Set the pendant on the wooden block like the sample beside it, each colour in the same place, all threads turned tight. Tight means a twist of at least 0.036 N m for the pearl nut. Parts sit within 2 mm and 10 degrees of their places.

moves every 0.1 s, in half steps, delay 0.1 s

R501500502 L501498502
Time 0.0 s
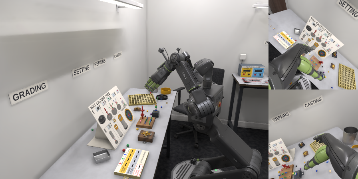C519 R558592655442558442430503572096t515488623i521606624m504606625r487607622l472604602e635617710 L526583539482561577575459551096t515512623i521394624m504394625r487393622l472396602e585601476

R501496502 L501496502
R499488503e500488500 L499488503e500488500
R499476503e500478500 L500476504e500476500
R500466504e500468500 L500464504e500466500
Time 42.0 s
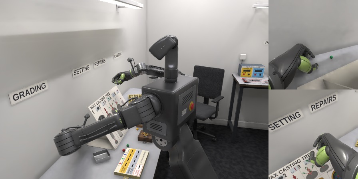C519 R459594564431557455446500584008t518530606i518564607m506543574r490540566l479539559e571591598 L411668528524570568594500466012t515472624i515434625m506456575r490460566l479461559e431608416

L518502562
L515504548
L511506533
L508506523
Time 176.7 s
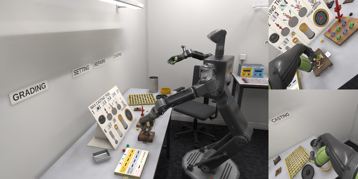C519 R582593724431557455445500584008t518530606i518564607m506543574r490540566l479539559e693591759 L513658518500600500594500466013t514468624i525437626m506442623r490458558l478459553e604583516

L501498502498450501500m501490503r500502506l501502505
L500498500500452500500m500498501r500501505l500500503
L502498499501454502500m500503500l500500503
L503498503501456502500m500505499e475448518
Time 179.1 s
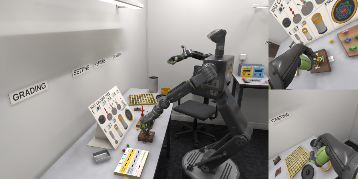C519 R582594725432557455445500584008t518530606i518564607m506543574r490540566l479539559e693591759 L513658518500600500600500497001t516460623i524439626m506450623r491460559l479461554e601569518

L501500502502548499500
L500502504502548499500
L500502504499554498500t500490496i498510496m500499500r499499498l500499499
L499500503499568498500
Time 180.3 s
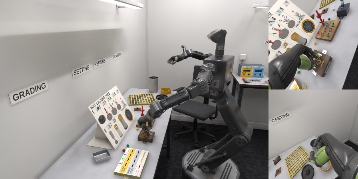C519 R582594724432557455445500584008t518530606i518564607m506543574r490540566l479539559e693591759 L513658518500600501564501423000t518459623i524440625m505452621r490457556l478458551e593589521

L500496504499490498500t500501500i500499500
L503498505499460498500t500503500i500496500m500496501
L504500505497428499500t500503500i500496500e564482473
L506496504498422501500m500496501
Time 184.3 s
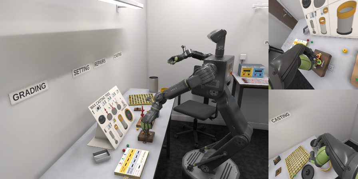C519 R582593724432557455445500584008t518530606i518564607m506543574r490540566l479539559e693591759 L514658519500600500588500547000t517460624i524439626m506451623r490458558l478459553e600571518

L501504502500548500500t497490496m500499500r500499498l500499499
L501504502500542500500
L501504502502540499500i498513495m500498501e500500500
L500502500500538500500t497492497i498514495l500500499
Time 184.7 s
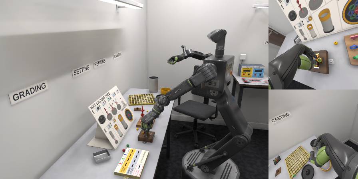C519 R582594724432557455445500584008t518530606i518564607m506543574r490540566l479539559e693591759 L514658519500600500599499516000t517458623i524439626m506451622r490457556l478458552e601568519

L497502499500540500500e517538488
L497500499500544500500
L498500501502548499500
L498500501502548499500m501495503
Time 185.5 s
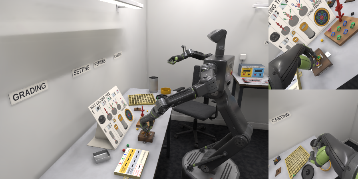C519 R582593724431557455445500584008t518530606i518564607m506543574r490540566l479539559e693591759 L514658518501600500584499445000t519457623i524440626m505454620r490457556l478458551e601587517

L495498503501566502500
L497498503501530502500t496497499r500500502l501501502
L500498504500508500500t496494498
L502498504t496492498
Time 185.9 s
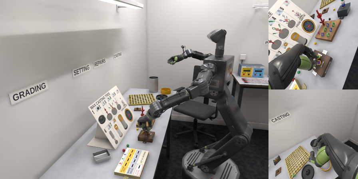C519 R581594724432558455445500584008t518530606i518564607m506543574r490540566l479539559e693591759 L513658518500600501564500423000t519460623i524441625m506454621r490458558l479459553e593589520

Lt496491497m500495503
hold
Lt496490496i498507498m500497502r500500499l500500499
Lt497489496i498508498m500498502r500500498l500499499
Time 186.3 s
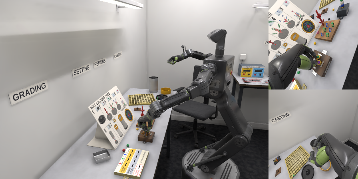C519 R582593724432557455445500584008t518530606i518564607m506543574r490540566l479539559e693591759 L513658518500600500564500423000t518459623i524441626m505453621r490458558l479459553e593589521

Lt497488495m500498501r500500499l500500499e498508501
Lt497487495i499509497m500499501r500500501l500500501e503514501
Lt497485494e507522501
L499498503t497484494i498509497e505526502
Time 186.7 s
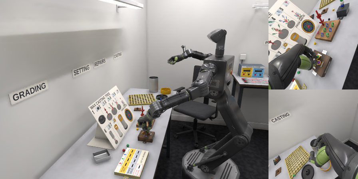C519 R582593724432557455445500584008t518530606i518564607m506543574r490540566l479539559e693591759 L513658518500600500564500423000t518459623i524442626m505454621r490458558l478459553e593591520

Lt497483493i498509497m501500500e503526503
Le502524504
Le504526505
Lt497482492i497510497m500501500e503528505
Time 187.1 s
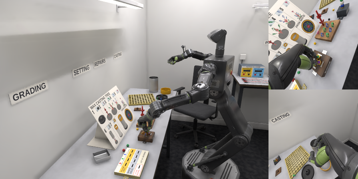C519 R582593724431557455445500584008t518530606i518564607m506543574r490540566l479539559e693591759 L513658518500600501564500423000t519458623i525442626m506454621r490458559l478459553e595598521

Lt497481491i497511496e501528506
L499498503t498489496i498506498
L499496503t500499500i500501500m500500499
Lt500502500i501498500m500498500
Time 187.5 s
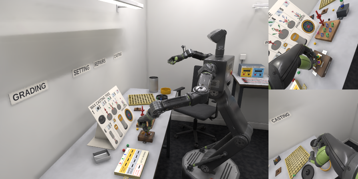C519 R582593724431557455445500584008t518530606i518564607m506543574r490540566l479539559e693591759 L513658518500600501564500423000t519459624i525442626m506454621r490458559l478459553e595601521

L499494503t500504500i500496500m501495501
L501486502501496502500t499509500i501490500m501486503r500501501l500501501
L501468502503492501500t497513500i499491500m501483504r500500502l501502503
L503458505508484503500t496511500i499495499m500480503r500500502
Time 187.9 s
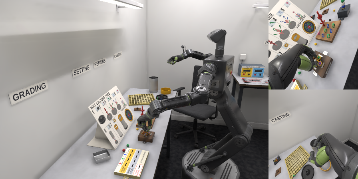C519 R581594725432558455445500584008t518530606i518564607m506543574r490540566l479539559e693591759 L513655519500600501566501425015t518468624i525433626m507443622r490458560l478460554e596601521

L501464513518470505500t497506500m500489502r500500502l501501503
L500478515522460505500m500496502r500500502l501501502
L501486517525454506500r500500502l500500502
L502490519528454507500r500500502l500500502
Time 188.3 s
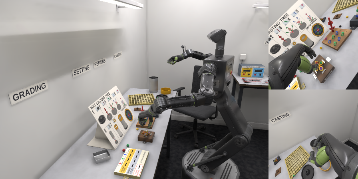C519 R582594725432557455445500584008t518530606i518564607m506543574r490540566l479539559e693591759 L512650522494599515583514446027t515474624i524433625m507433625r490458562l479461557e605604518

L502490519528454507500r500500502
L500490520525454506500l500500502
L502490519525454506500r500501501e550522499
L503492521526454508500r500501501
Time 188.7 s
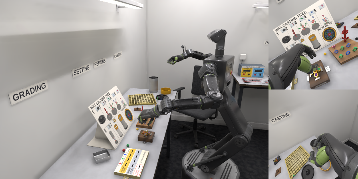C519 R582594724432558455445500584008t518530606i518564607m506543574r490540566l479539559e693591759 L512648526483594528594524476026t515474624i524432625m507433626r490458564l479461559e614608517

L503492521526454508500
L502492519525454506500r500501501
L502492519525456506500
L503492521525458506500e526486495
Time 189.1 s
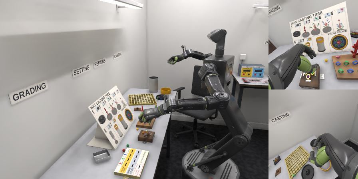C519 R582594724432557455445500584008t518530606i518564607m506543574r490540566l479539559e693591759 L511646531465586537594530519026t515474624i524432625m507433626r490460566l478461560e626608516

L503492521524460504500e524514504
L501490522525460506500e521558521
L498490521525456506500e518594540
L499490522525454506500e509596549
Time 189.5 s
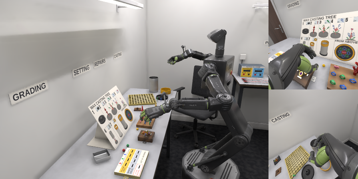C519 R582594724432558455445500584008t518530606i518564607m506543574r490540566l479539559e693591759 L511644535450577540582527551026t515474624i524432625m507433626r490460566l478461560e631619521

L499490522525454506500e502580547
L502490523525454506500e493564543
L501490522525452506500e485556540
L499488522525452506500e478544534
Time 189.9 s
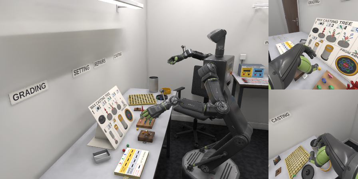C519 R582594724432558455445500584008t518530606i518564607m506543574r490540566l479539559e693591759 L510643539436568534561519577026t515474624i524432625m507433626r490460566l478461560e631631528

L499490522525454506500e472534530
L499488522523456507500e467526524
L500490520520462506500e466514513
L500492515518470505500e469502503
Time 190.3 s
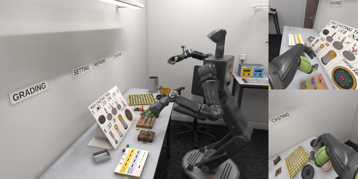C519 R582594725432558455445500584008t518530606i518564607m506543574r490540566l479539559e693591759 L510641544422559521529504596026t515474624i524432625m507433626r490460566l478461560e623639535

L502494508510482502500e480498500
L502496504503494501500e493498499
hold
hold
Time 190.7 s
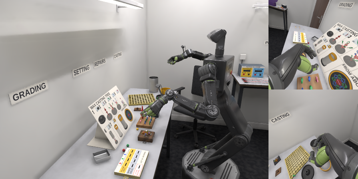C519 R581594725432557455445500584008t518530606i518564607m506543574r490540566l479539559e693591759 L509640545420557517521500598026t515474624i524432625m507433626r490460566l478461560e620639536

hold
hold
hold
L500500500
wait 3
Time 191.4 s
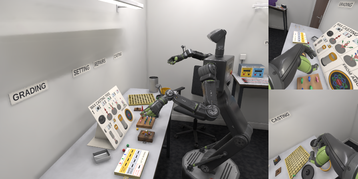C519 R582594725432557455445500584008t518530606i518564607m506543574r490540566l479539559e693591759 L509640545420557517521500598026t515474624i524432625m507433626r490460566l478461560e620639535

hold
hold
hold
hold
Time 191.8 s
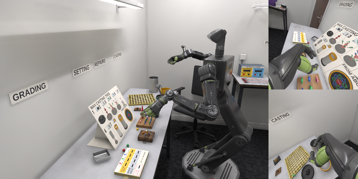C519 R582594725432557455445500584008t518530606i518564607m506543574r490540566l479539559e693591759 L509640545420557517521500598026t515474624i524432625m507433626r490460566l478461560e620639535

hold
hold
hold
hold
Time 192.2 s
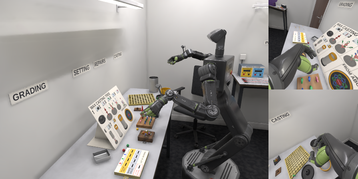C519 R582594725432557455445500584008t518530606i518564607m506543574r490540566l479539559e693591759 L509640545420557517521500598026t515474624i524432625m507433626r490460566l478461560e620639535

done
